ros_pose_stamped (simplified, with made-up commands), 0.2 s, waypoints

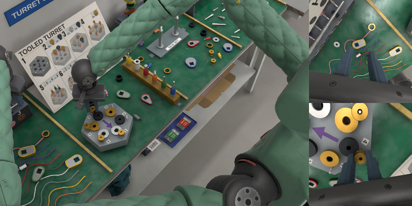R 689 290 83, 0 0 -100, 66 75 0, 21. L 784 513 232, 0 0 -100, -82 -57 0, 29. Base. Camera -23 643 1198, 42 -40 -82, -67 -74 2
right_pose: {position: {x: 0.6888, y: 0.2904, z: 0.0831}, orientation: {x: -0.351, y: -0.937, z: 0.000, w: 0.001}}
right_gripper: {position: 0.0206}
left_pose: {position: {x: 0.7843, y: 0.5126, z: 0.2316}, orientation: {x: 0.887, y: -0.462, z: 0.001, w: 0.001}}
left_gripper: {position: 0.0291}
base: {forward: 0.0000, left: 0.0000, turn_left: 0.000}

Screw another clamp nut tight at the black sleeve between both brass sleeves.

right_pose: {position: {x: 0.6890, y: 0.2905, z: 0.0824}, orientation: {x: -0.567, y: -0.824, z: 0.000, w: 0.001}}
right_gripper: {position: 0.0000}
left_pose: {position: {x: 0.7845, y: 0.5127, z: 0.2313}, orientation: {x: 0.887, y: -0.462, z: 0.001, w: 0.001}}
base: {forward: 0.0001, left: 0.0000, turn_left: 0.000}
